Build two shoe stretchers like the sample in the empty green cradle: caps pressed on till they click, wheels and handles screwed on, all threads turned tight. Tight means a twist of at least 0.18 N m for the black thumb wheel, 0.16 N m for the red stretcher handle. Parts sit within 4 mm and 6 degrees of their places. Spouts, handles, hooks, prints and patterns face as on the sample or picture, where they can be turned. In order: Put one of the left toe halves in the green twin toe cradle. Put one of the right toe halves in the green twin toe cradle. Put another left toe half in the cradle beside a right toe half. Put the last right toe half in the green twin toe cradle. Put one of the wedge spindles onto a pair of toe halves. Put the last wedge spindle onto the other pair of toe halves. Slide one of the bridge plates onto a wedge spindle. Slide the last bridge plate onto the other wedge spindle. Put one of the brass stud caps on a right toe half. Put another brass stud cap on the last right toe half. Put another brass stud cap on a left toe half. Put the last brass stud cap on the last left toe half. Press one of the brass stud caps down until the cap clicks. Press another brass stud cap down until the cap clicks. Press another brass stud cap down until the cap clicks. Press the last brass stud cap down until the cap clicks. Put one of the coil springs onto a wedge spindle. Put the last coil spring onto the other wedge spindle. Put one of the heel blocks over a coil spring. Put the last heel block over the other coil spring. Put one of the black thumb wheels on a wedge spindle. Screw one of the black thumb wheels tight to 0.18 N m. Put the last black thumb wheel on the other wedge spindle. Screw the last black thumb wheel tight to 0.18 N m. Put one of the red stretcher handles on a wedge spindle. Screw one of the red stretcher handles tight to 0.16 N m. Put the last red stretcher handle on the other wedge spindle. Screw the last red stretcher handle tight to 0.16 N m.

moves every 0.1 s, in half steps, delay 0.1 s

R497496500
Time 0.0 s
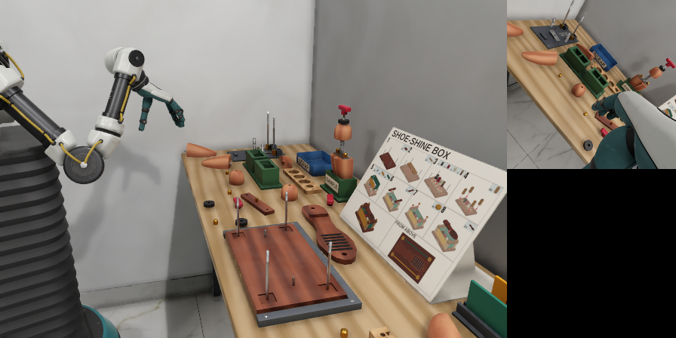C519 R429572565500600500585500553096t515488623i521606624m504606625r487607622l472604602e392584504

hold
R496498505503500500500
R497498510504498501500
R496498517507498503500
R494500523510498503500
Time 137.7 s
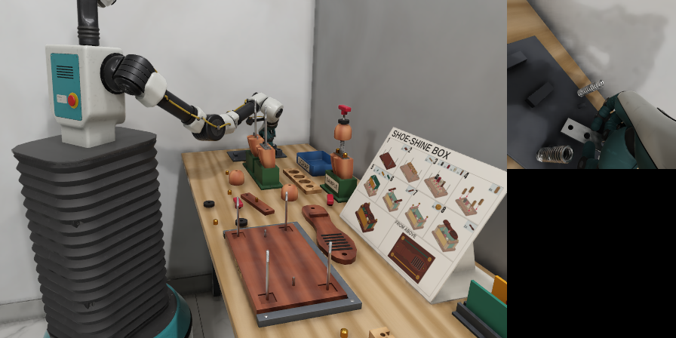C519 R517625691520598506464501593005t518532605i519560606m506544567r490540560l479540554e460585614

R496456499t500501500i500499501
R498468499t500503501i500497502m500500508r500500507l500498506
R498482499t500504501i500497501r500499507
R498492499t500504501i500496501
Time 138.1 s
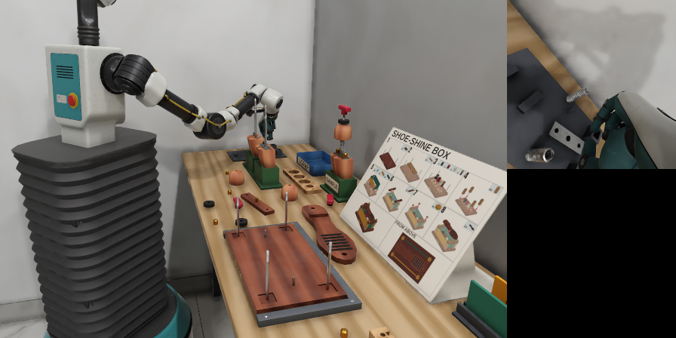C519 R517618691520598506464501593001t518534606i518558608m506544572r490540565l478539558e460584615

Rt500503500i501495500m500500502
Rt500502500i501495500
Rt500502500i501495499
Rt500501501i500499501
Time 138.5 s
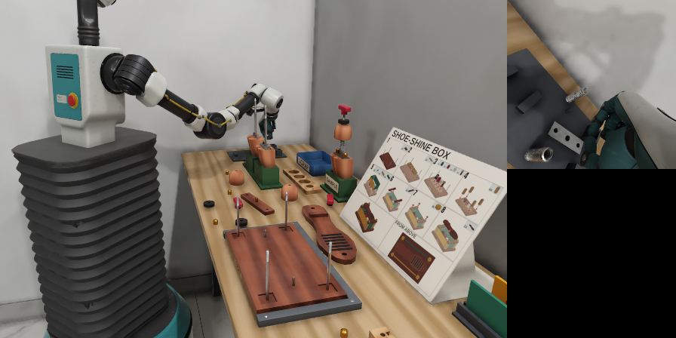C519 R517618691520598506464501593000t518537606i519552608m506543574r490540566l478539559e460584615

Rt500495507i497510511
Rt499476517i495530518
Rt498460516i496543514
Rt499461508i498537504
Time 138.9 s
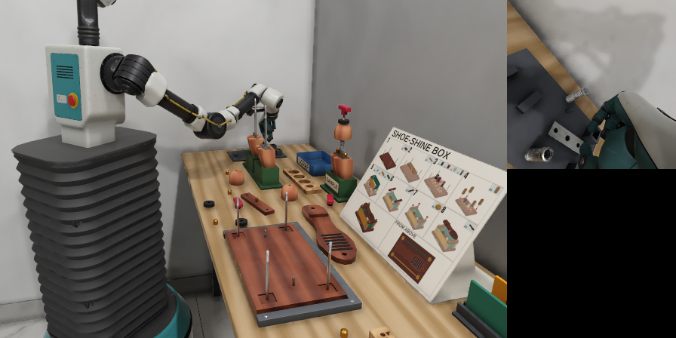C519 R517618691520598506464501593032t517515623i515582626m506544574r490540566l478539559e460584615

Rt500476501i501521499
Rt499488499i501511498
Rt499494499
Rt499497499
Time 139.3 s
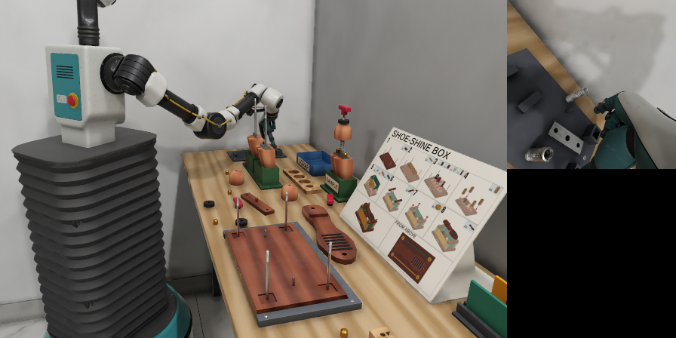C519 R517618691520598506464501593070t516489624i515604624m506544574r490540566l478539559e460584615

hold
R497494500500502500500t500511501i500490501
R499492502502508501500t500516501i500488501
R499488504500516503500t500514500i500487500
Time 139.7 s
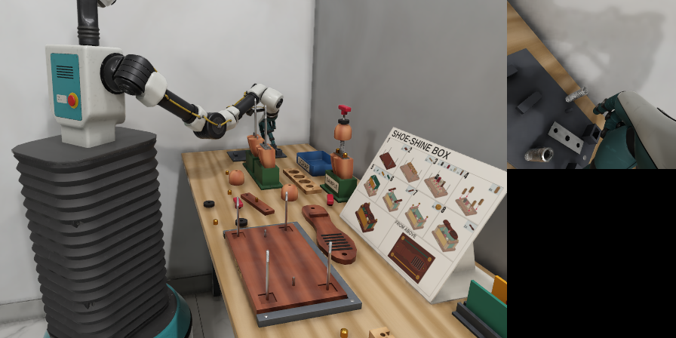C519 R517618691519598506466501594056t516498624i515595626m506544574r490540566l478539559e460584615

R501486506501526506500t500512500i500489500
R501482508502538507500t500514500i500488500
R501484508502550507500t500514500i500488500
R499486507501556508500t500501500i500499500
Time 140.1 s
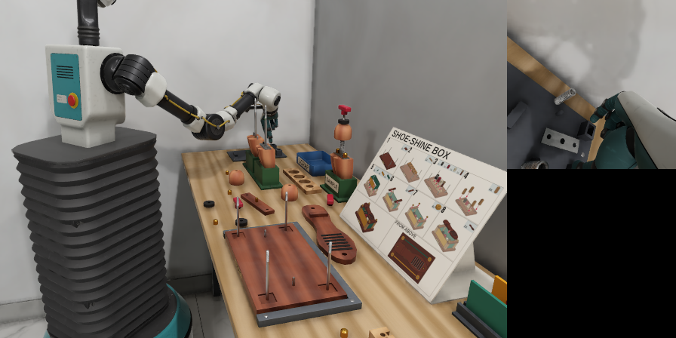C519 R518616692516599502493499600032t515515624i515580626m506544574r490540566l478539559e458586615

R499490504501560508500t500504500i500495500m500500499r500500499l501501499
R498494503502562507500t500502500m499500500r500501500l501500500
R497496500502562507500m499500500r500500501
R498496499502562507500t500501500m500500501r500500501
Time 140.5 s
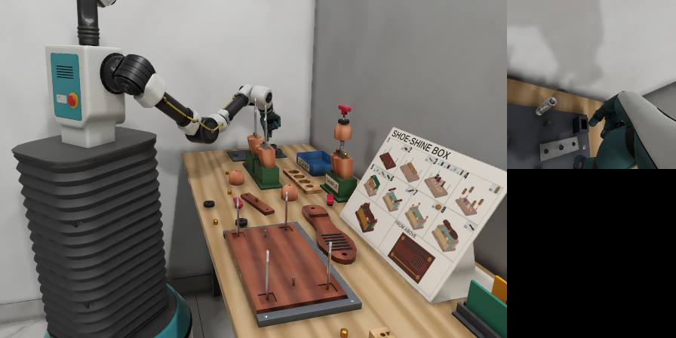C519 R518615693510599499532498595027t515517624i515576626m506543574r490541566l479539559e453589617

R497502498502562507500t500505499i500494499m501500499r500500499l500500499
R495510496502562507500t500501500i500498500m501500500r500500499l500501500
R494520495503560505500t500505499i500494499m500500499r500500499l500500499
R494528495503556505500t500499500i500502500m500500501r500500501l500500501
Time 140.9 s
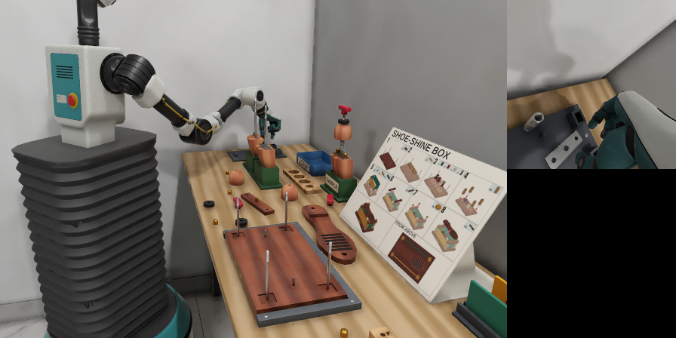C519 R517617692503600498574499567022t515520624i515572625m507543574r490540566l479539559e445591621

R491532495505548504500
R493528497503536502500
R494520495502522501500
R496508499502512501500
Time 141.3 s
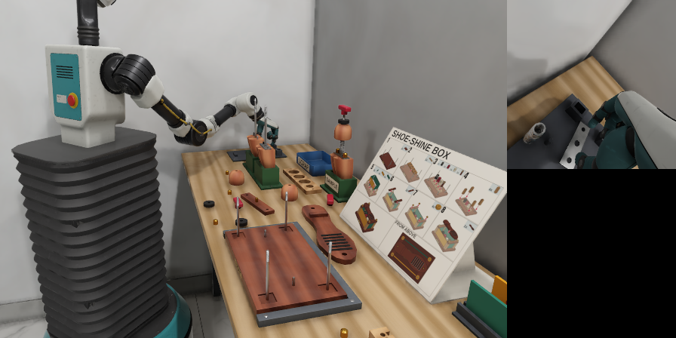C519 R516624692500600500590500544024t515519624i516574625m507543574r490540566l479539560e442592622

R496502499500506500500
hold
hold
R498506499
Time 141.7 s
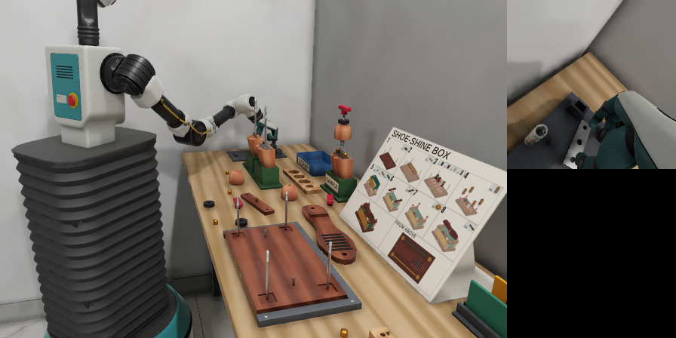C519 R516625692500600500591500542024t515519624i516574625m507543574r490540566l479539560e441592622

R498518499
R500524497
R498522496501498498500
R489512491501496498500
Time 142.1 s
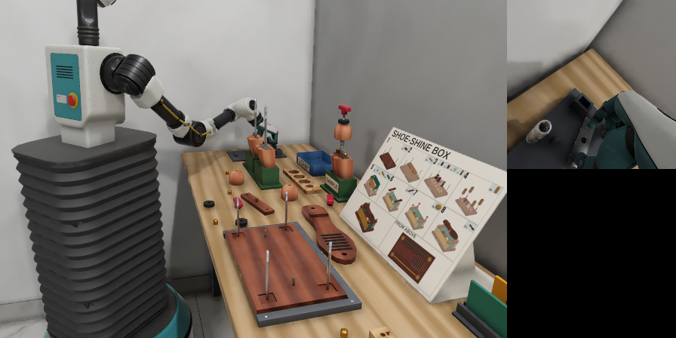C519 R516629691500600500591500542024t515519624i516574625m507543574r490540566l479539560e441593621

R478508485500490500500
R474506487499476502500t499499501
R475506493499460502500t499498501
R478506502500444500500t499497501
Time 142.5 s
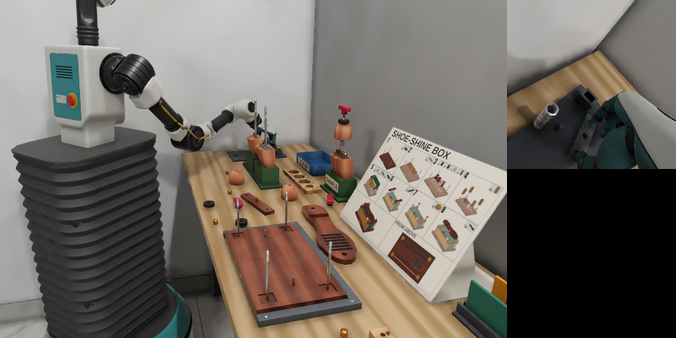C519 R512629690500600500582500557022t516522624i515575625m507543574r490540566l479539560e440597617

R481508511500436500500t498496501i499499500
R491508518500432500500t499495501
R497508523500428500500i500499500
R505508519500430500500
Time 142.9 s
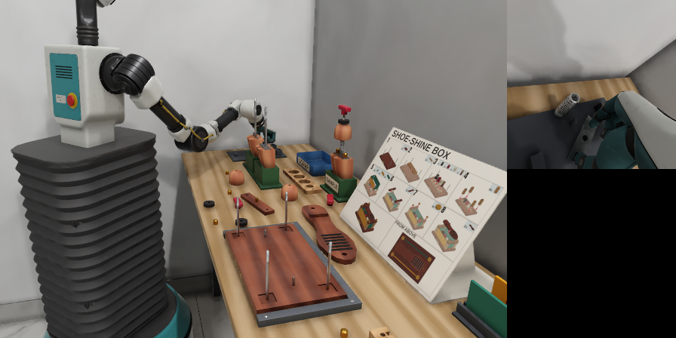C519 R511629693500600500547500588027t516517625i514574625m507543574r490540567l479539560e446595616

R512508514500430500500t498500500
R512508507503438500500i500499500
R510506500503448500500t497508499i500495499m500500499r500500499l500500499
R507506495503464500500t498512498i501491498m500500497r500500497l500500497
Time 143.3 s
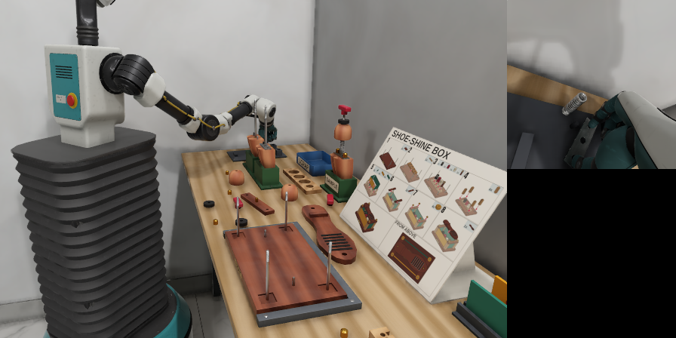C519 R513629696500600500508501600028t518515625i515574625m507543574r490540566l479539560e455587618

R504506495503478500500t497513498i501490498l501500497
R500506497501488498500t497500500i500505501m500500501r500500501l500500501
R498506496501496498500t497495501i500506501l500500502
Rt497492502i500507502
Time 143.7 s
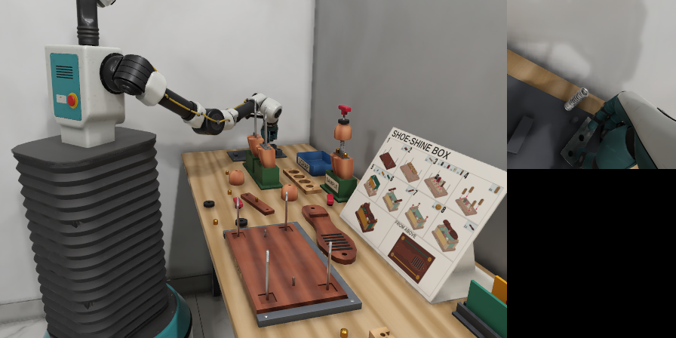C519 R514629696500600500494500600018t517525623i515572625m507543573r490540566l479539559e459582619

Rt497491502i500504501
R495506496t497492501i499500500
Rt498490501i500502500
R495500496t498490501
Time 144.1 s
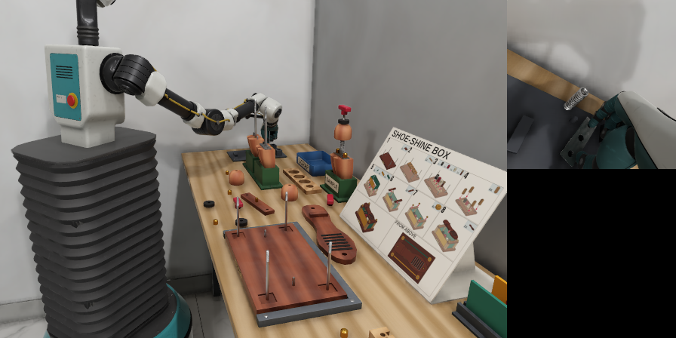C519 R514629696500600500494500600024t514520624i515575626m507543574r490540566l479539559e459582619

R495494496500500500500
R494490498500508500500t500493500i500502500
R493488499500518500500t501501499
R488490498500526500500t502505499i500500499
